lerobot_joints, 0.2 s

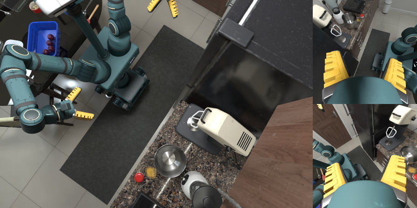R joints -6 -23 -20 92 27 93 107, 317 -308 599, 36 74 -57, 88 -47 -6, 83. L joints -14 -19 -9 97 19 84 103, 349 205 584, 26 -68 -69, -96 -22 -14, 82. Torso joints 196. Camera 625 -263 1351, -9 14 -99, 83 55 0
{"right_j1.pos": -6.3, "right_j2.pos": -22.5, "right_j3.pos": -20.4, "right_j4.pos": 91.8, "right_j5.pos": 27.3, "right_j6.pos": 93.4, "right_j7.pos": 107.4, "right_grip.pos": 96, "left_j1.pos": -14.4, "left_j2.pos": -19.0, "left_j3.pos": -8.9, "left_j4.pos": 96.6, "left_j5.pos": 19.3, "left_j6.pos": 84.2, "left_j7.pos": 103.5, "left_grip.pos": 94, "t1.pos": 195.8}

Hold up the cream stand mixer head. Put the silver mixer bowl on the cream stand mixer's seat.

{"right_j1.pos": -4.8, "right_j2.pos": -18.9, "right_j3.pos": -22.4, "right_j4.pos": 93.6, "right_j5.pos": 28.1, "right_j6.pos": 87.5, "right_j7.pos": 106.2, "right_grip.pos": 91, "left_j1.pos": -15.0, "left_j2.pos": -14.4, "left_j3.pos": -4.5, "left_j4.pos": 94.5, "left_j5.pos": 14.5, "left_j6.pos": 82.7, "left_j7.pos": 105.0, "left_grip.pos": 88, "t1.pos": 195.8}
